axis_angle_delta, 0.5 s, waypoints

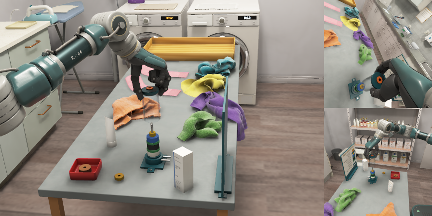R 610 -99 216, 0 -1 -100, 85 53 -1, 39, tips 15 20 124, 24 73 125, 6 74 125, -10 42 56, -22 41 51. Base. Camera 654 -1123 629, -1 91 -41, 100 -1 -5

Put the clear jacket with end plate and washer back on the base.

position: -0.2 -0.1 -5.3; rotation: 0.73 0.69 0.01 0.8; gripper: 2.5; thumb: 0.1 1.4 -0.2; index: -0.1 -0.7 -0.1; middle: 0.0 -0.7 -0.2; ring: 0.0 -0.1 0.0; little: 0.1 -0.1 0.0
